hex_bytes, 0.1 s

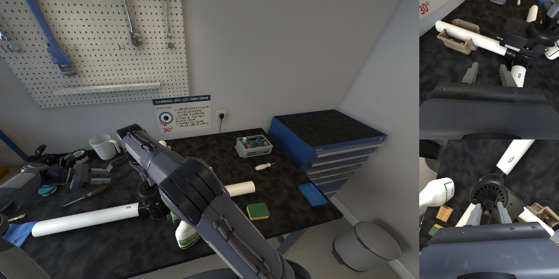R -254 502 381, 0 100 -1, -81 0 59, 36. L -482 555 443, 70 57 44, 53 0 -85, 50. Base. Camera 744, 0 61 80, 100 0 0

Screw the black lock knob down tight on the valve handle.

80080382A8037F97F1AC38008008008008008008B4800800800
